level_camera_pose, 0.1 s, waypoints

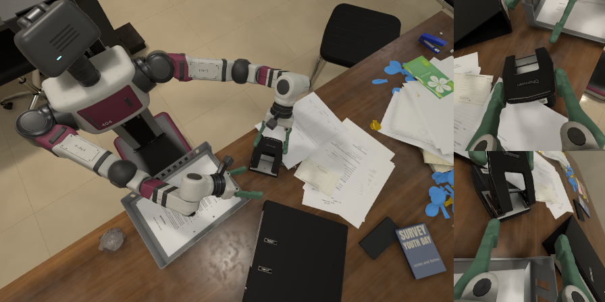R 67 770 175, 82 54 17, 41 -37 -83, 100. L 140 753 298, -17 79 -59, -96 0 28, 86. Camera 828, -1 94 35, 100 1 0
R517693294582554517541463417100 L535688324483579441404500528086

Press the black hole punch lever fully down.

L535688324483579441404500527063
